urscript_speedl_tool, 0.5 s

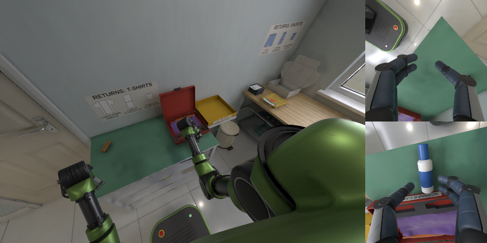R 81 782 492, 0 100 0, -94 0 -33, 47, tips 0 -33 146, 12 32 147, -12 32 147. L -449 681 184, 0 100 0, -86 0 51, 36, tips 0 27 145, 12 -25 146, -12 -26 146. Base. Camera 1615, 0 75 66, 100 0 0

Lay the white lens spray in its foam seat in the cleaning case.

speedl(in_tool([0.000, 0.001, 0.046, 0.00, 0.00, 0.00]), a=5) # right
rq_move(159) # right
set_thumb([0.000, 0.000, 0.000]) # right
set_index([0.000, 0.000, 0.000]) # right
set_middle([0.000, 0.000, 0.000]) # right
speedl(in_tool([0.000, 0.000, 0.000, 0.00, 0.00, 0.00]), a=5) # left
rq_move(184) # left
set_thumb([0.000, 0.000, 0.000]) # left
set_index([0.000, 0.000, 0.000]) # left
set_middle([0.000, 0.000, 0.000]) # left
set_base([0.000, 0.000, 0.000])
